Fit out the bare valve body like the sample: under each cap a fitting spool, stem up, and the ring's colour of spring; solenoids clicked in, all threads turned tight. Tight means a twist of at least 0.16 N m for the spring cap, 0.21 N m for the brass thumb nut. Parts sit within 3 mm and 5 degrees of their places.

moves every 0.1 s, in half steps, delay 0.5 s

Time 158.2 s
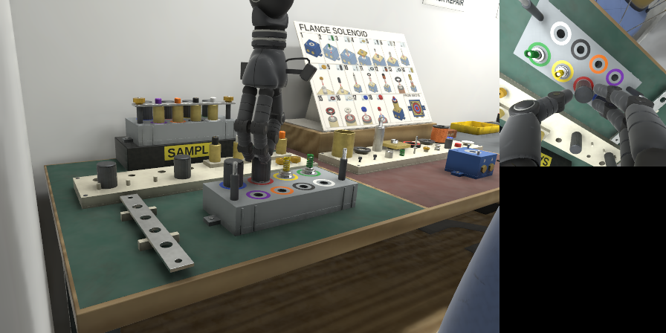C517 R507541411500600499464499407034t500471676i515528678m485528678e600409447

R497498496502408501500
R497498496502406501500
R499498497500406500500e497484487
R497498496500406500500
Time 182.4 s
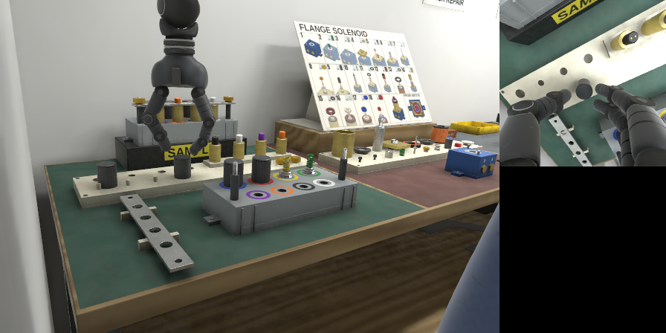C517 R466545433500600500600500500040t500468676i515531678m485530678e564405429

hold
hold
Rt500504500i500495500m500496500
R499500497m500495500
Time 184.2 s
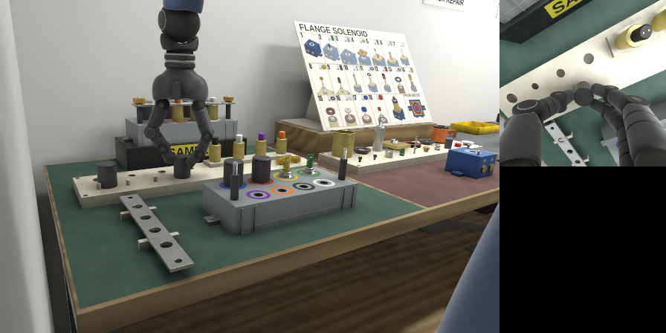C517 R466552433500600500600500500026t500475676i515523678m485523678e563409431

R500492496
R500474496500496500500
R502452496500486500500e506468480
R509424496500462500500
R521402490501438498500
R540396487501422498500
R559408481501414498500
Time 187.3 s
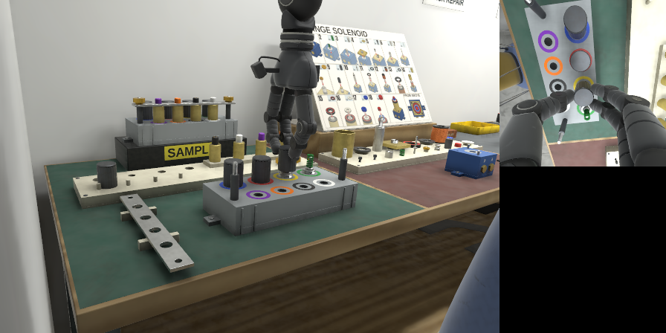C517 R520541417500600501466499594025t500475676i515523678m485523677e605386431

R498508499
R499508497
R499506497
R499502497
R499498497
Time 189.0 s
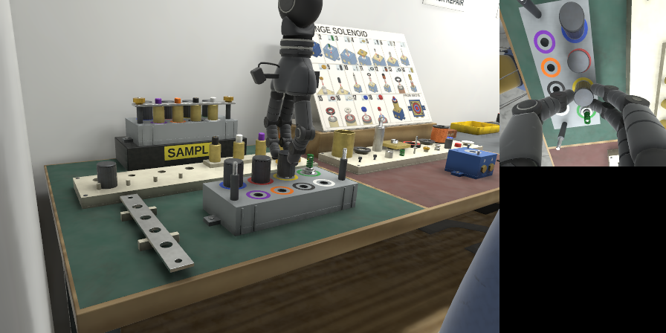C517 R520544417499600500473500596025t500475676i515523678m485523677e605388433

R495498497502596501500
R495496497500596500500
R496498500500596500500e503520515
R496498500502596501500
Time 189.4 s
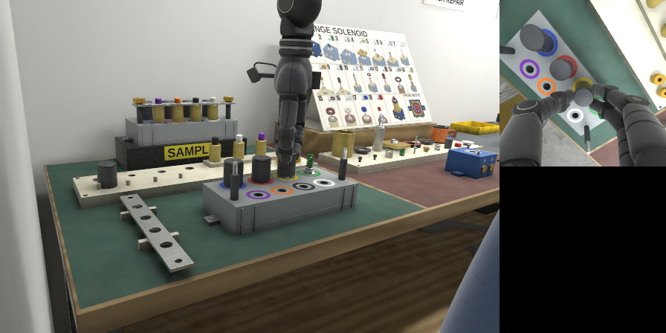C517 R520544417500600501530499596025t500475676i515523678m485523678e607396440

R496496498502596501500
R496498498500594500500e505522516
R496498498500596500500
R498496499502596501500e508522515
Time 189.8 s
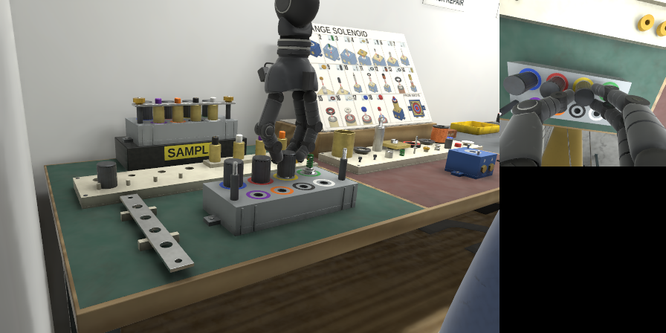C517 R519544417501600501586499551025t500475676i515523678m485523678e608400443

R498496499502596501500
R499498497500596500500e511522514
R499498497500596500500
R499496497502596501500e512522515
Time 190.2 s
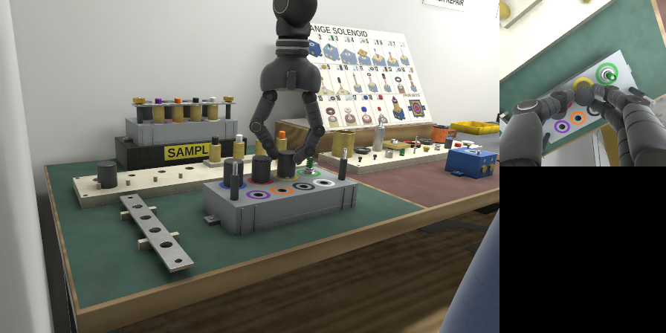C517 R519544418502600500598499482025t500476676i515524678m485523678e608404445

R501496498502596501500
R501496498500594500500e513520514
R502496496500594500500
R502498496502594501500e511520513
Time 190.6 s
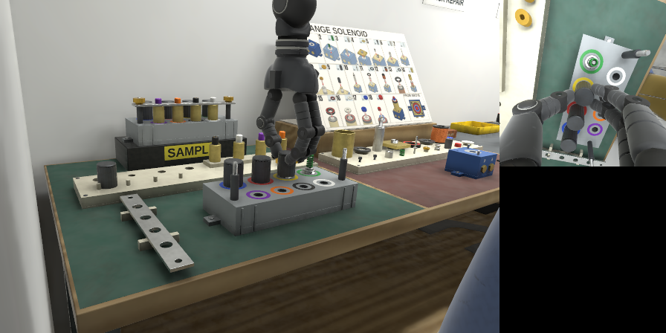C517 R519544418502600499560498420025t500475676i515523678m485523678e610408448

R502498496502596501500
R500496496500594500500e510520512
R500496496500592500500
R500498496500588500500e505504503
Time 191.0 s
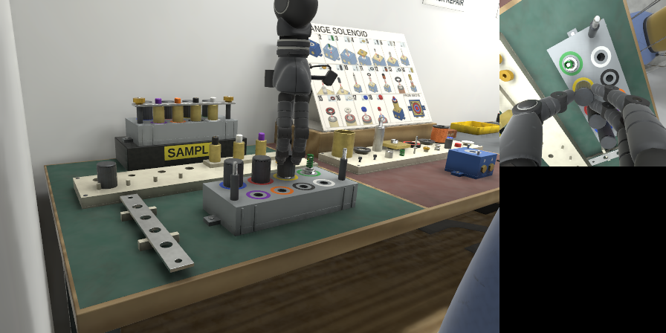C517 R520544418501600498491499400025t500475676i515523678m485523678e612412451

R500498496500588500500e504496497
R500496496500588500500
R500496496500590500500e505514507
R497498496500592500500
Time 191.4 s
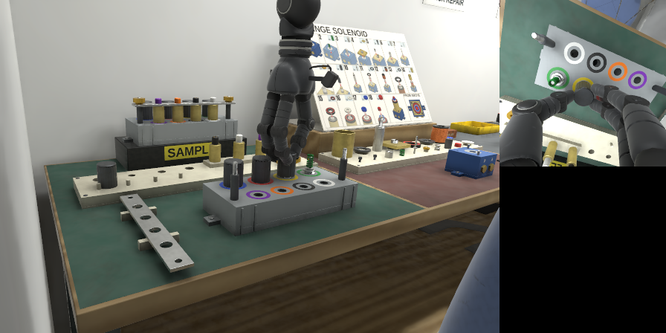C517 R520544418500600499427499432025t500475676i515523678m485523678e614416453

R497496496502592501500
R497496496502570501500e502512505
R497498496500532500500
hold
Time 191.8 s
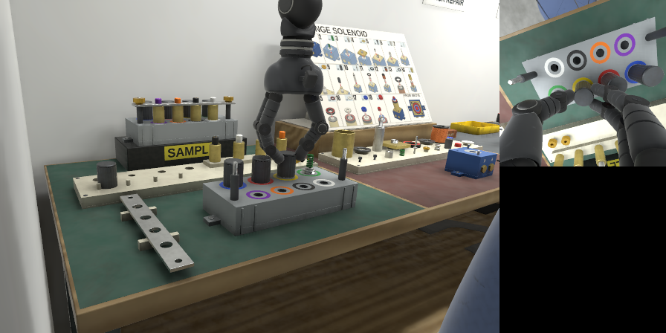C517 R520544418499600499400499493025t500475676i515523678m485523678e615417454

hold
R499492497500500500500t500511497i500491497m500493498
R499486497500496500500t500504499i500497499m500498499
R499482497500474500500t500499500i500501500m500501500
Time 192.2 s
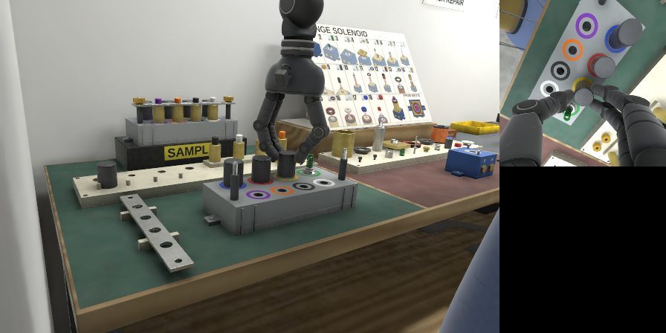C517 R520544418499600500416499554025t500475676i515523678m485522678e615420455

R499478497500450500500t500498500i500502500m500502500
R499486497501428498500t500497500i500503500m500503500e502482492
R501496498501414498500t500498500i500504500m500503500e497482492
R500498500501408498500m500503500
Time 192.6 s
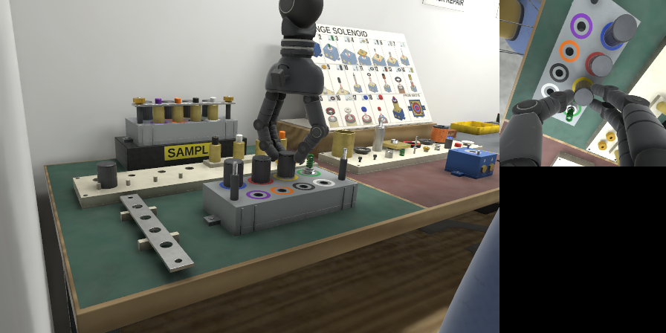C517 R520544418499600500418499557026t500474676i515523678m485523678e615420455

R498498499500406500500e499488493
R499498497500406500500t500499500m500502500
R501498498501406498500
R499498497501404498500e496484491
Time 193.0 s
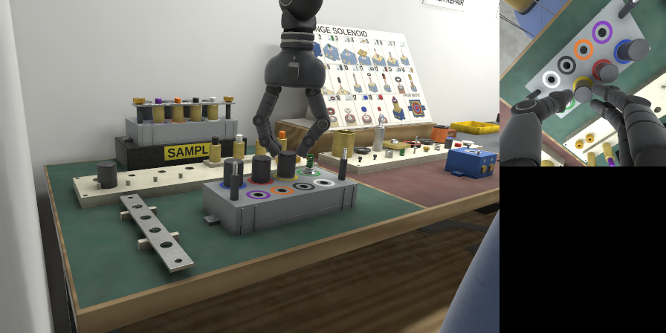C517 R520541418499600499401499516031t500472676i515525678m485525678e615417454

R496498498500406500500
R496496498500406500500e497486492
R498498499500406500500
R497498496502406501500e497486492
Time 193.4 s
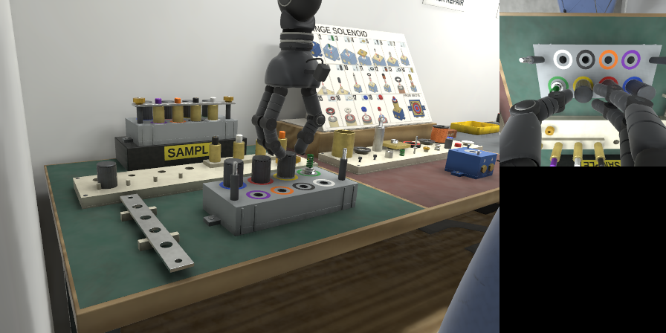C517 R520541418500600499415500447034t500471676i515528678m485527678e615413452

R497498496500406500500
R497496496500406500500e496486491
R497498496500404500500
R497498496500406500500e497486489
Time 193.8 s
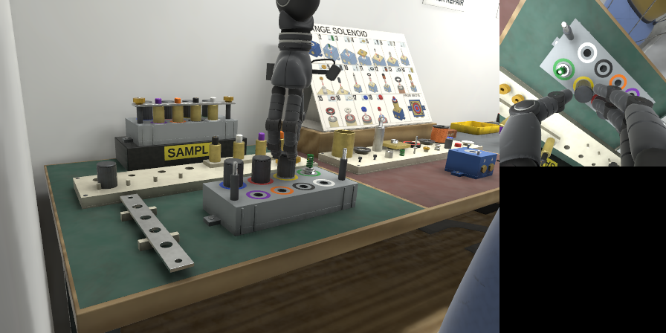C517 R520541418500600499472500404035t500470676i515528678m485528678e613409449

R497498496500406500500
R498496495500406500500e497484489
R500498496500406500500
R497498496500406500500e497486489
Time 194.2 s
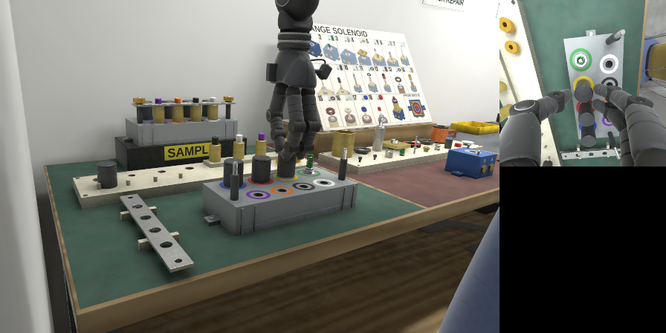C517 R519541418500600500544500410035t500470676i515528678m485528678e612406447

R497498496500406500500
R500496496500404500500e497484489
R500498496500404500500
R500498496500406500500e495484488
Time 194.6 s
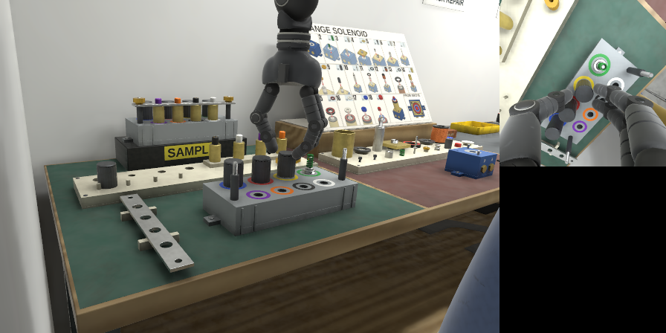C517 R519541418500600500592500462035t500470676i515528678m485528678e610402444

R499498497500406500500
R501496498500406500500e497484487
R501498498500406500500
R502500496500408500500e497486487
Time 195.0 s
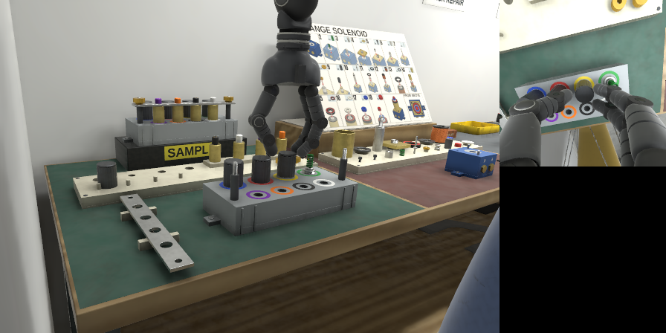C517 R519541417500600500594500534035t500470676i515528678m485528678e609398441

R502500496500406500500
R503502499500408500500
R501506498500420500500e491492491
R501508498500438500500
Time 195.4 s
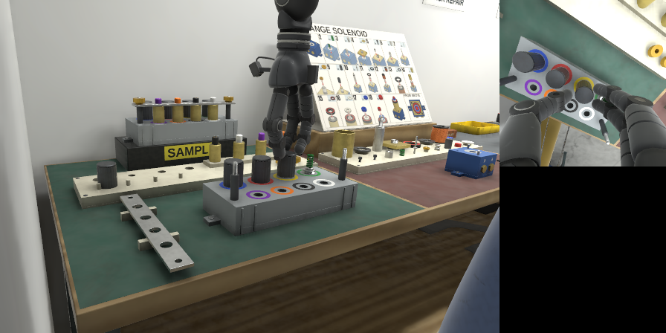C517 R519541417500600500548500588035t500470676i515528678m485528678e608393438

R501502498500466500500
R499498497
hold
hold
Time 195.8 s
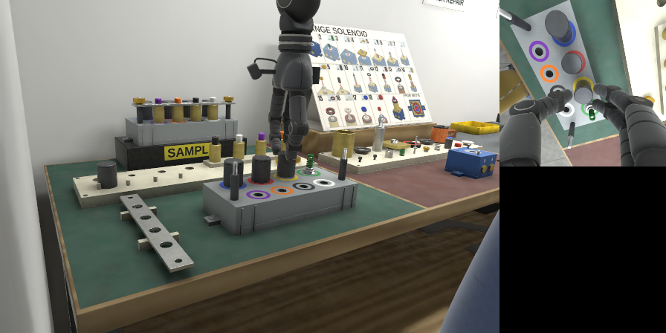C517 R520542417500600500480500598035t500470676i515528678m485528678e607390435

R499498497501502498500t500505500i500495500m500495500
R499498497501504498500
R499498497500506500500i500495500
R499498497500510500500t500499500i500495500m500495500
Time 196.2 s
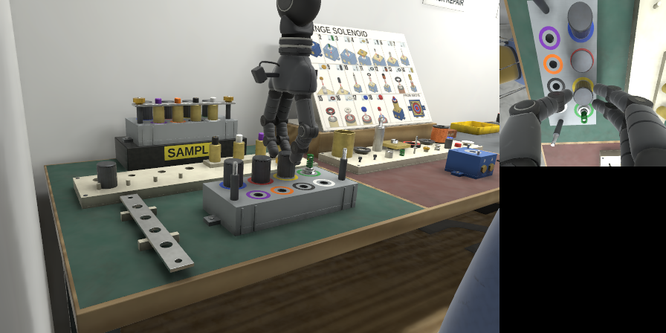C517 R520543417500600500459500591035t500470676i515528678m485528678e606389434

R499498497500518500500t500501500i500499500m500500501
R497498496500530500500t500507498i500496498m500496499
R497498496500558500500t500513496i500493497m500493497e504514513
R497500496502582501500t500516494i500489496m500488495
R497498496502590501500e507520517
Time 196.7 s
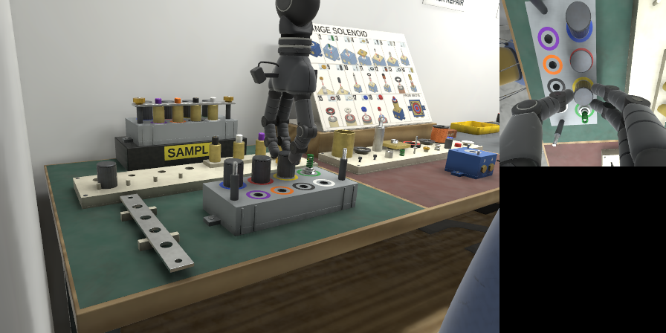C517 R520543417500600500462500592029t500473677i515524678m485524678e605389434

R497498496500594500500m500488496
R497498496500594500500e506522519
R497496496502592501500
R497496496502592501500e505520516
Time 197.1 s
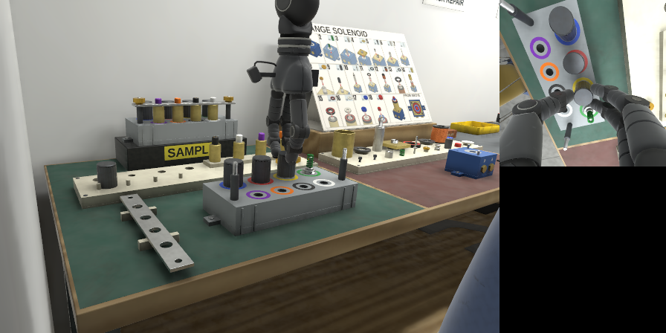C517 R519543417500600500488501599026t500474677i515522678m485524678e606391435

R497498496500594500500
R497498496500594500500e507522517
R497496496500592500500
R497496496500592500500e506520514
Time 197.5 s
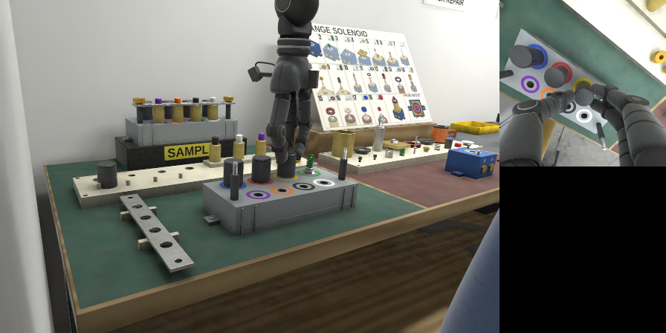C517 R519544417500600500556500583025t500475676i515522678m485524678e607395439

R497498496500594500500
R497496496500594500500e508520515
R497496496502594501500
R498496495502594501500e506520514
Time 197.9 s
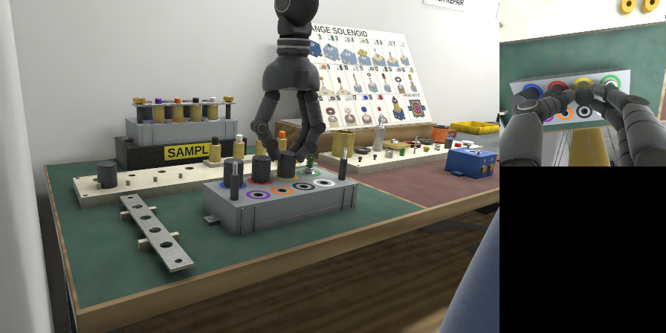C517 R519544418500600500597500525025t500476676i515522678m485524678e608399442

R498496495500594500500
R497498496500592500500e507520513
R497496496500592500500
R498496495502594501500e509520514
